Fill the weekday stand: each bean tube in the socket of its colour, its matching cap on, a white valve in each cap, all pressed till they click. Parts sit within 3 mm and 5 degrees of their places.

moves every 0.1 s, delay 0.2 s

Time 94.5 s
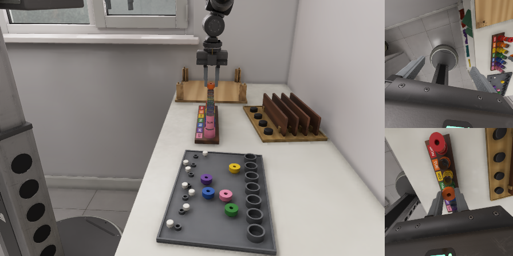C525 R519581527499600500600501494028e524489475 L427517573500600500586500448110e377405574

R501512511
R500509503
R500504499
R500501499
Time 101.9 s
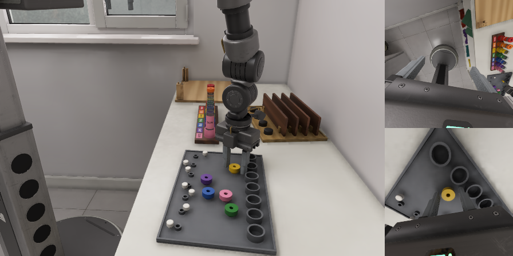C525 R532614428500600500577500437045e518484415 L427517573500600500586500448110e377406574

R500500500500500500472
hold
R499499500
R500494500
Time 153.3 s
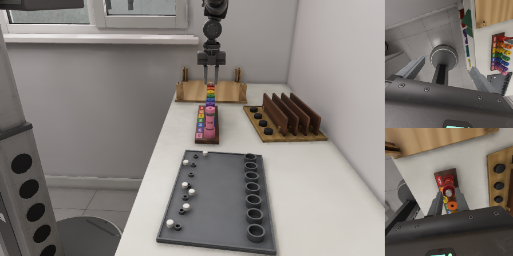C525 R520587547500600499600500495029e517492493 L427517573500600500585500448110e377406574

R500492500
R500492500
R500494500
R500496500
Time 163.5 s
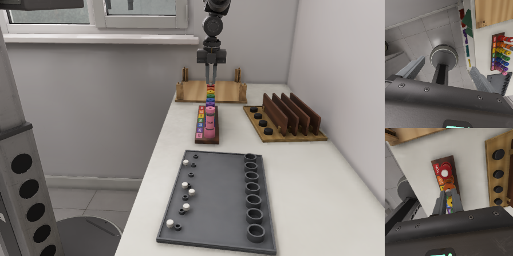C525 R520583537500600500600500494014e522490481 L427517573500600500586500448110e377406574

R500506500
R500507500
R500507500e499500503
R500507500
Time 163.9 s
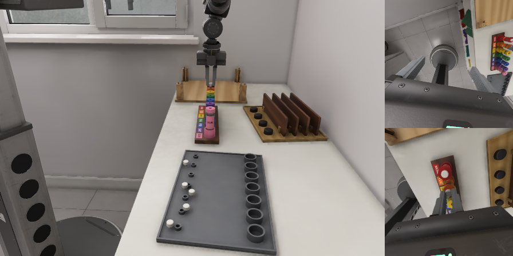C525 R519586537500600500600500494014e522492482 L427517573500600500586500448110e377406574

R500506500
hold
hold
hold
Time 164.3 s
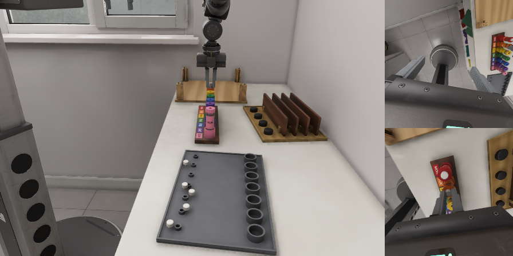C525 R519587537500600500600500494014e522491483 L427517573500600500586500448110e377406574

R500503499
R500500499500500500515
hold
hold
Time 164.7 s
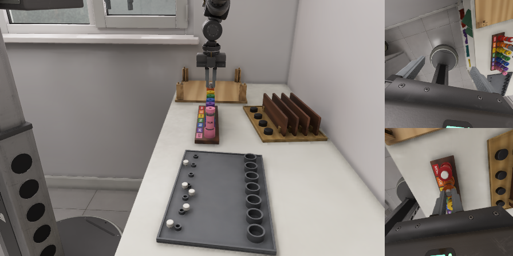C525 R519587537500600500600500494017e522491482 L427517573500600500585500448110e377406574

hold
R499498500
R499495500
R500492500
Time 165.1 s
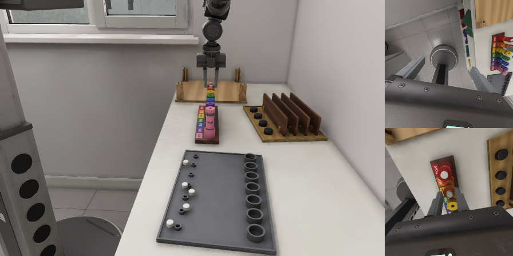C525 R519587537500600500600500494029e522491482 L427517573500600500586500448110e377406574

R501492500
R500493500
hold
hold
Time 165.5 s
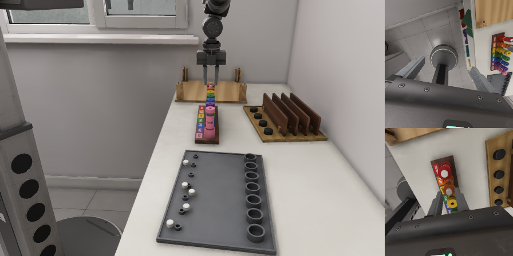C525 R519584537500600500600500494029e522490482 L427517573500600500586500448110e377406574

hold
R500500500500500500471
hold
hold
hold
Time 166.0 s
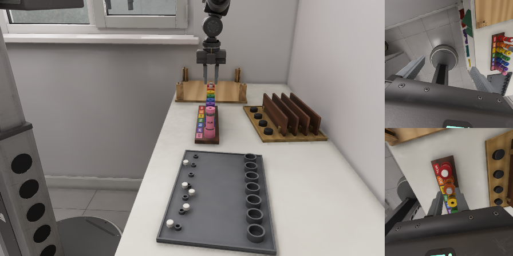C525 R519584537500600500600500494015e522490482 L427517573500600500586500448110e377406574

hold
hold
R499502500
R499505500
R500508500
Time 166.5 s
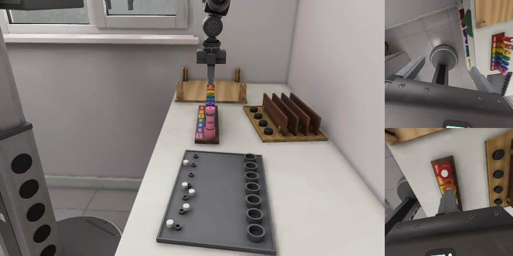C525 R519584537500600500600500494000e522490482 L427517573500600500586500448110e377406574

R500509501
R500510500
R500515499
R501517499
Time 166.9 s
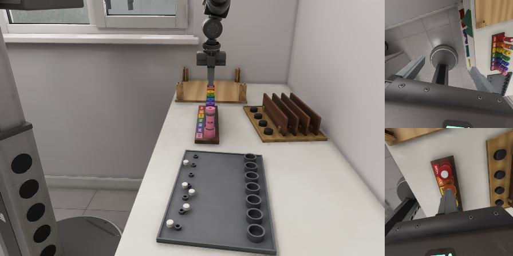C525 R519585537501600501600500494000e522491482 L427517573500600500586500448110e377406574

R501518499499499501500
R501519498
hold
hold
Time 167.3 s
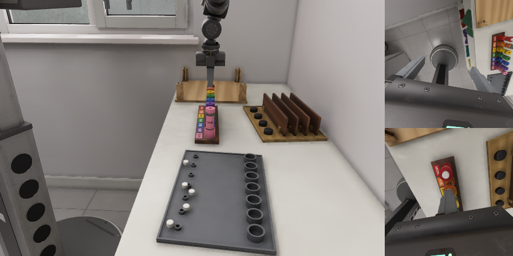C525 R519586537501600501600499495000e522491483 L426516572500600500585500448110e377406574

R502513498
R502508498
R502504499
R501500499
R500493498
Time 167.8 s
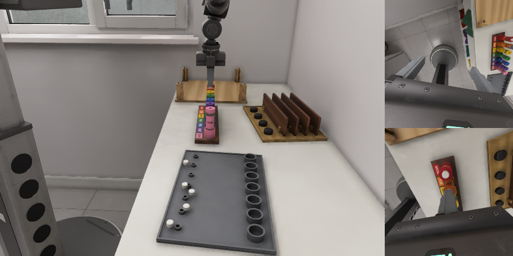C525 R519586537500600500600500495000e522491482 L427517573500600500586500448110e377406574

R498486495
R496483481
R493487465500500500531
R492494451
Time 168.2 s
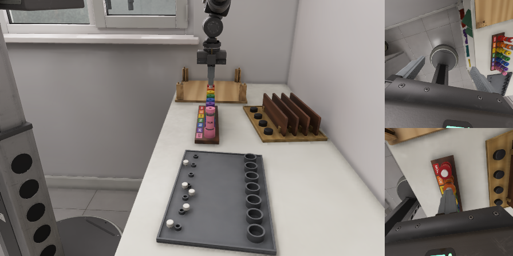C525 R519582536500600500600500495000e524489478 L427517573500600500586500448110e377406574

R491501445e508494452
R490504444e505494451
R489504444e502494451
R490504445
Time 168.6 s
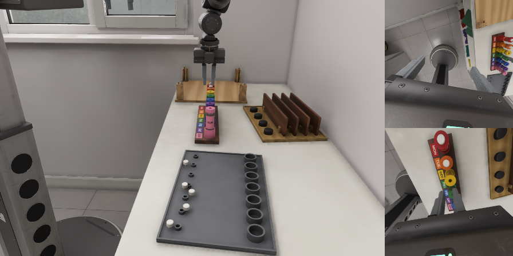C525 R516580515500600500600500495031e527486458 L427517573500600500585500448110e377406574

R489504444
R489504444
R490504443
R490505444
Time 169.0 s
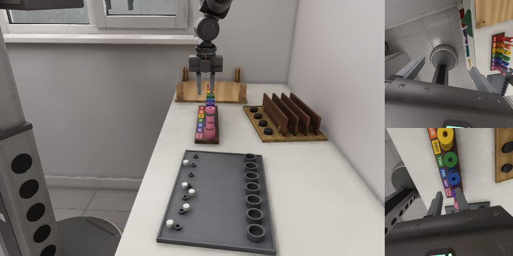C525 R512582492500600500600500495031e526483438 L427517573500600500586500448110e377406574

R490507445
R490511445
R490514447
R490517447
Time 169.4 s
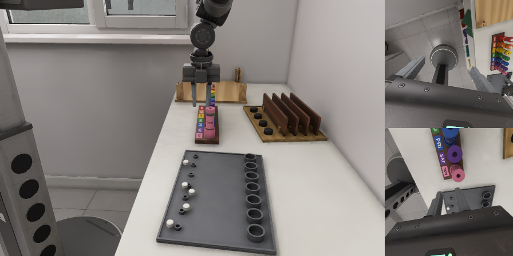C525 R508584468500600500600500495031e522477419 L427517573500600500585500448110e377406574

R490519448
R491521447
R491520448
R491520449
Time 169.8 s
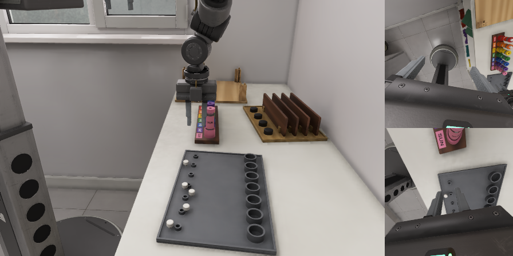C525 R504592446500600500600500495031e517472409 L427517573500600500586500448110e377406574

R490520448500501500500
R491520449
R491521451
R493520460
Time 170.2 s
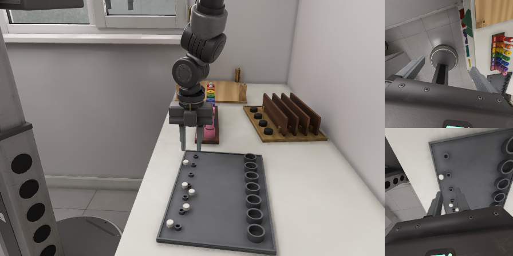C525 R500601424500600500600500494031e516472407 L427517573500600500586500448110e377406574

R495518473
R497514486
R498509495
R499504499
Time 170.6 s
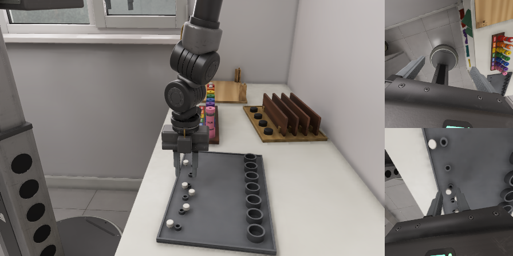C525 R497609409500600500600500494031e516479408 L427517573500600500586500448110e377406574

hold
hold
hold
R500502500
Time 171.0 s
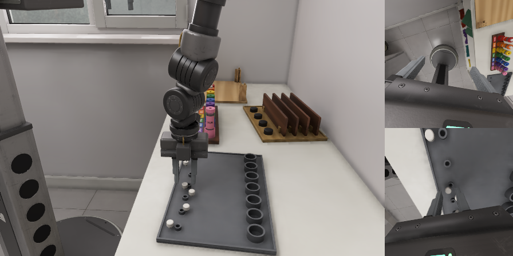C525 R497610408500600500600500494031e516480408 L427517573500600500586500448110e377406574

R500505500
R499507500
R499507500
R500505499
hold
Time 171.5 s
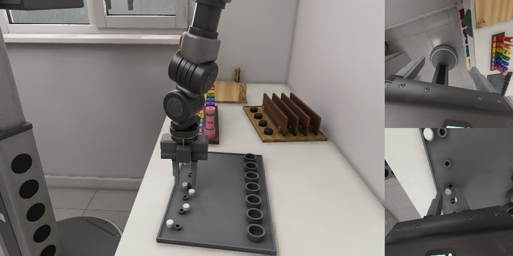C525 R497613408500600500600500494031e516482409 L427517573500600500586500448110e377406574

hold
R499500501500500500469
hold
hold
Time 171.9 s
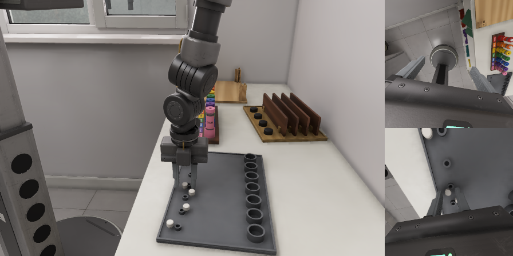C525 R497613408500600500600500494031e516483409 L427517573500600500586500448110e377406574

R500500500
R500499500
R500495500
R500488501
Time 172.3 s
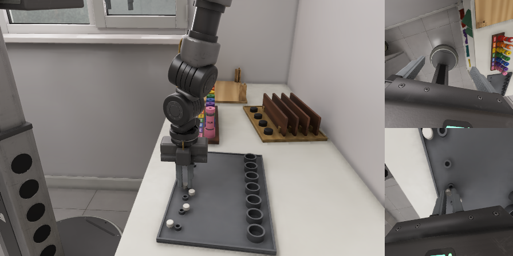C525 R497613408500600500600500494014e516483409 L427517573500600500586500448110e377406574

R501477504
R502469511
R505469526
R507474541
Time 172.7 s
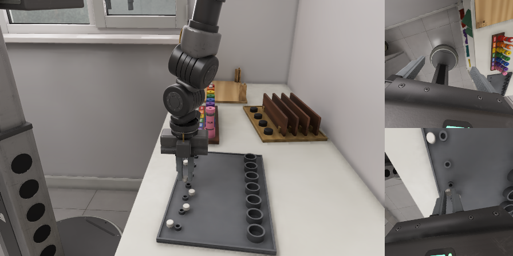C525 R498605410500600500600500494014e515474406 L427517573500600500586500448110e377406574

R509479549
R510481552
R510482552
R510482552
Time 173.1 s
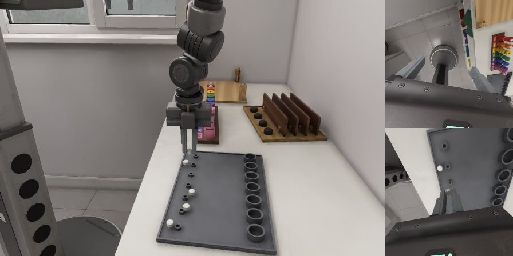C525 R501595429500600500600500494014e515468405 L427517573500600500586500448110e377406574

R510482551
R509482551
R509483551
R510483552
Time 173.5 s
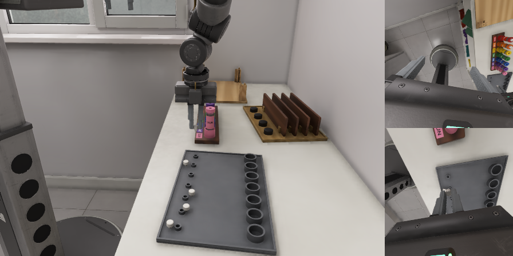C525 R505588451500600500600500494014e518471410 L427517573500600500586500448110e377406574

R510486552e513517532
R510489552
R510493553
R509496554
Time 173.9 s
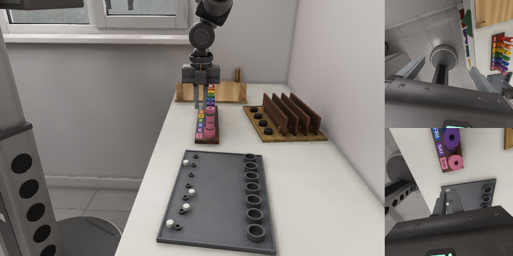C525 R509581472500600500600500494014e523478423 L427517573500600500586500448110e377405574

R510498555
R510499554
R510499555e505511549
R510499555e503508550
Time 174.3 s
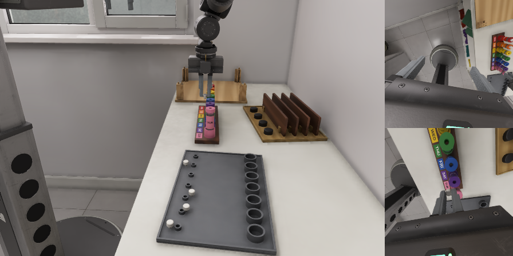C525 R513580495500600500600500494014e526486442 L427517573500600500586500448110e377405574

R510499554e501503551
R509500551e499499549
R508503542
R505506530
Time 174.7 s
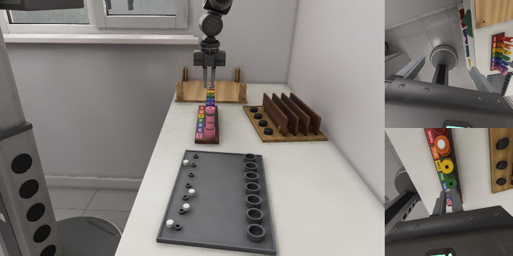C525 R517580517500600500600500494014e526488463 L427517573500600500586500448110e377406574

R503507515
R501506505
R500504500
hold
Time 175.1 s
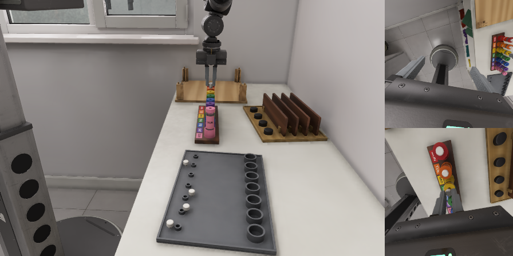C525 R519583526500600500600500494014e525490471 L427517573500600500586500448110e377406574

hold
hold
R500500499
R501501497
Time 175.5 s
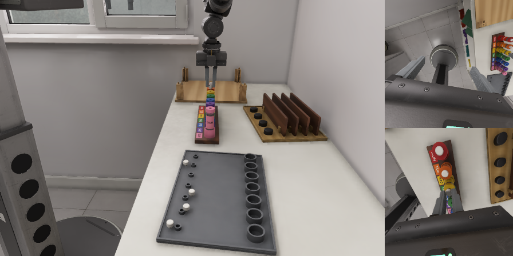C525 R519583526500600500600500494014e525490471 L427517573500600500586500448110e377406574

R501502497
R500503498
R500504500
R500505500
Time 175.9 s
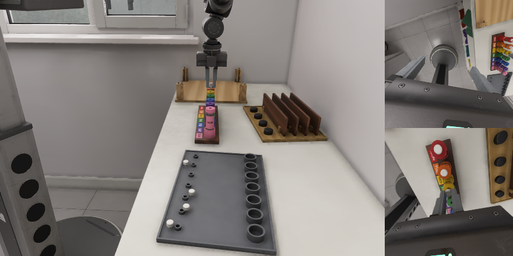C525 R519584525500600500600500494014e525490470 L427517573500600500586500448110e377406574

R499506500
R499507500
R500507500
R500506500
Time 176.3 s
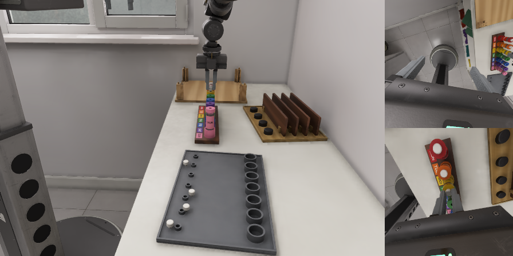C525 R519586525500600500600500494014e524492471 L427517573500600500586500448110e377406574

R500506500
hold
hold
hold
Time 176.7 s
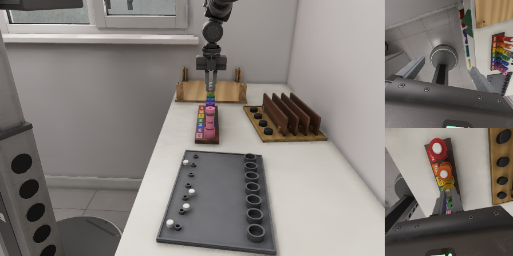C525 R519587525500600500600500494014e524492471 L427517573500600500586500448110e377406574

R500503499
R500500499500500500515
R500500500
hold
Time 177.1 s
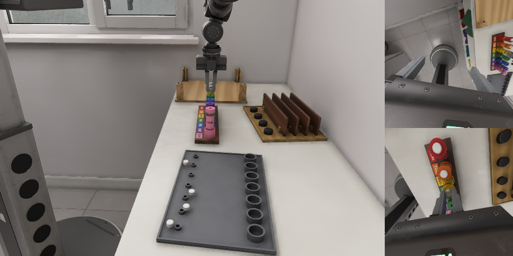C525 R519587525500600500600500494018e524492471 L427517573500600500585500448110e377406574

hold
R499498500
R499495500
R500492500
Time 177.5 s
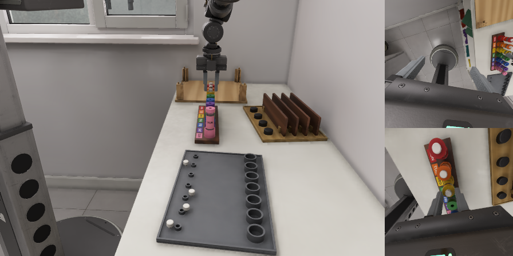C525 R519587525500600500600500494029e524492471 L427517573500600500586500448110e376406574

R501492500
R500494500
R500496500
hold
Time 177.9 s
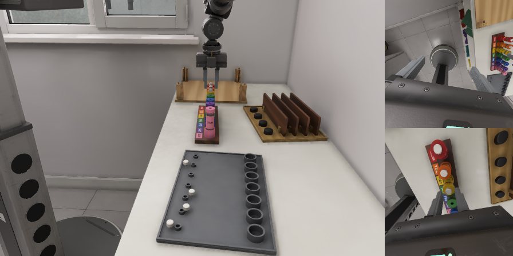C525 R519584525500600500600500494029e525490470 L427517573500600500586500448110e376406574

hold
R499500500500500500471
hold
hold
R500500500
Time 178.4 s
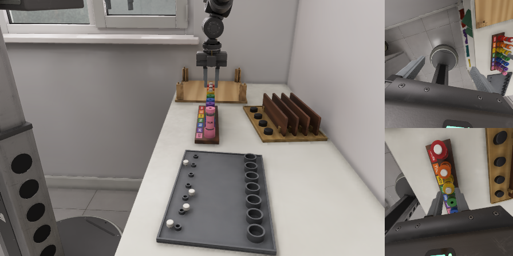C525 R519583525500600500600500494029e525490470 L427517573500600500586500448110e377406574

hold
hold
hold
R500503500
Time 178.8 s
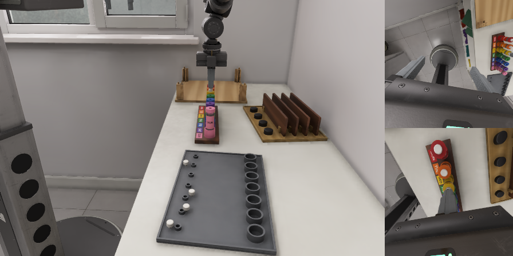C525 R519583525500600500600500494000e525490470 L427517573500600500586500448110e377406574

R500507500
R500509500
R500510499
R499512499
R499516499
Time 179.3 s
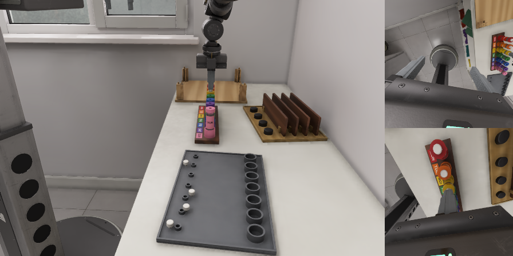C525 R519585525500600500600500494000e525491471 L427517573500600500586500448110e377406574

R500518499
R501518499
hold
hold
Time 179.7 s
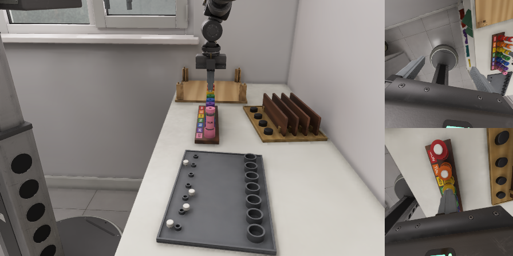C525 R519586525501600501600499494000e524492471 L426517573500600500585500448110e377406574

hold
R500513498
R500507498
R501504499
R501500499
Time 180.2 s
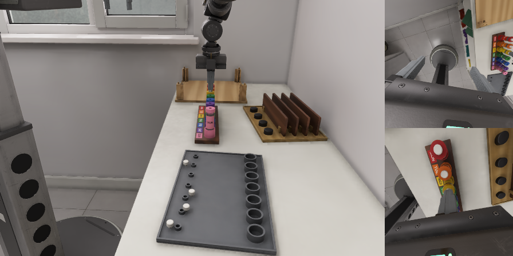C525 R519586525501600501600499494000e524492471 L426517573500600500585500448110e377406574

R499493498
R499486495
R497483483e505488484
R494487467500500500531e506487470
